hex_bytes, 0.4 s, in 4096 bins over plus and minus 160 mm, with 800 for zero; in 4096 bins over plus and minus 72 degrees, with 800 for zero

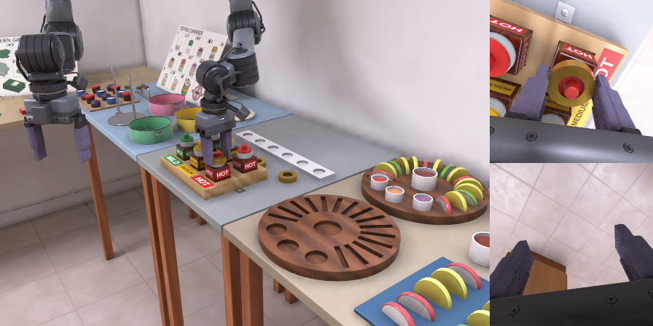R -393 377 889, 1 100 -5, 98 -2 -21, 94. L -86 483 1097, -1 100 0, -72 0 -70, 50. Base. Camera 573, -1 42 91, 100 3 0

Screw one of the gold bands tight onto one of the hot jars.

80080080080080080000080080A7FA8047FED0792F800800800
